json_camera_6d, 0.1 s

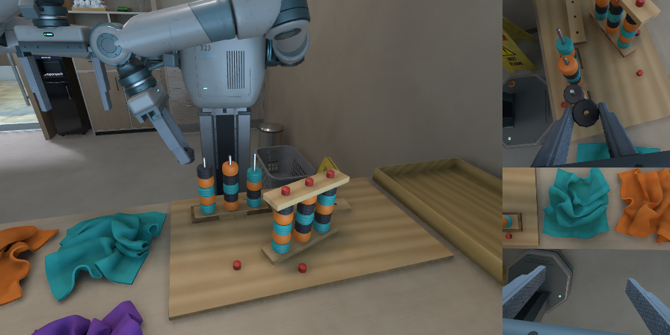R -416 -150 635, -1 87 49, -99 4 -10, 128. L -159 -33 632, 38 78 49, 14 48 -87, 40. Base. Camera 495, 2 -87 -48
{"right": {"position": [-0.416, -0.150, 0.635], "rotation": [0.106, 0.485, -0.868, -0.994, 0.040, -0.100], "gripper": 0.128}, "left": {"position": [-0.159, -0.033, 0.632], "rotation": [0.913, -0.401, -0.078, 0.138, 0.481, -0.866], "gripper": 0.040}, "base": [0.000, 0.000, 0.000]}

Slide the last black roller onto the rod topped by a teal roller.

{"right": {"position": [-0.416, -0.150, 0.635], "rotation": [0.106, 0.484, -0.869, -0.994, 0.038, -0.101], "gripper": 0.128}, "left": {"position": [-0.130, -0.053, 0.626], "rotation": [0.915, -0.311, -0.257, -0.080, 0.484, -0.872], "gripper": 0.030}, "base": [0.000, 0.000, 0.000]}
